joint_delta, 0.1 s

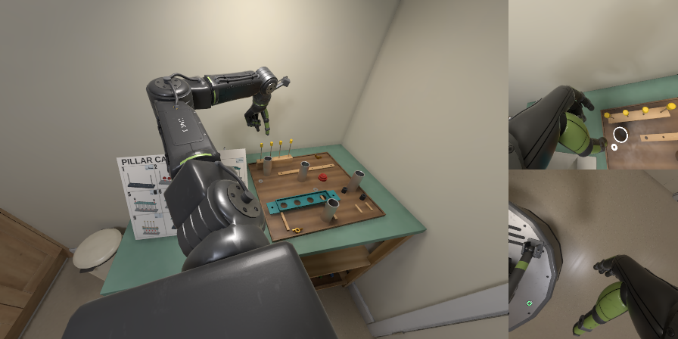R joints 20 28 -109 31 105 -22 23, 123 -332 438, -71 23 -67, 61 -28 -74, 96, tips 15 -12 123, 21 106 124, 4 106 125, -13 107 122, -28 104 102. L joints 48 110 -52 87 80 -82 92, 271 701 1061, 18 -19 -97, 27 -93 24, 36, tips 15 -12 124, 15 -82 125, 7 -44 74, -10 -40 66, -21 -39 60. Torso joints 449. Base. Head 73 42. Camera 45 82 1425, 22 71 -67, 96 -29 0

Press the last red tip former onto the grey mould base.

Rt500500500i500500500r500500500 L504454537511486524442501t500500500i500499500m500500500r500500500l501500499 B500500500
